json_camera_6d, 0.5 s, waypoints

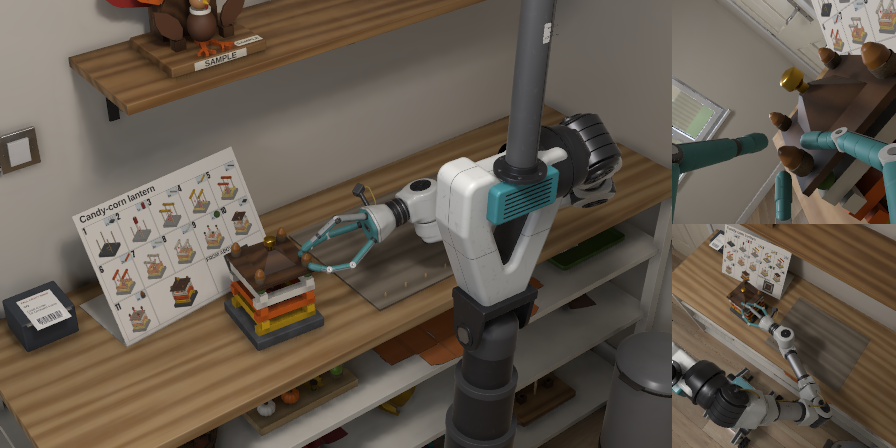R -58 66 2181, -86 41 -31, 8 69 72, 33, tips 0 -23 200, 21 12 200, -20 11 200. Base. Camera 1482, 0 -82 -57
{"arm": {"position": [-0.058, 0.066, 2.181], "rotation": [-0.506, -0.591, 0.629, 0.078, 0.695, 0.715], "gripper": 0.033, "thumb": [0.000, -0.023, 0.200], "index": [0.021, 0.012, 0.200], "middle": [-0.020, 0.011, 0.200]}, "base": [0.000, 0.000, 0.000]}

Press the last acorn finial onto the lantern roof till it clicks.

{"arm": {"position": [-0.059, 0.064, 2.182], "rotation": [-0.774, -0.510, 0.376, 0.168, 0.407, 0.898], "gripper": 0.034, "thumb": [0.000, -0.023, 0.200], "index": [0.021, 0.011, 0.200], "middle": [-0.020, 0.011, 0.200]}, "base": [0.000, 0.000, 0.000]}
